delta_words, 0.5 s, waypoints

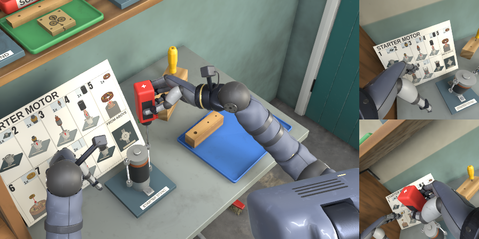R -78 814 767, -87 38 -31, -34 0 94, 36, tips 16 19 125, 22 70 125, 4 70 125, -12 70 121, -28 66 109. L -227 937 649, 28 92 27, 69 0 -73, 96, tips 15 12 123, 21 -106 124, 4 -106 125, -13 -107 122, -28 -104 102. Base. Camera 1145, 1 75 66, 100 -1 0

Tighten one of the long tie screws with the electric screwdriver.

R down 6 away 1 tipaway 0 close 14t498533490i499484496m501488495r500496499l500499500 L away 1
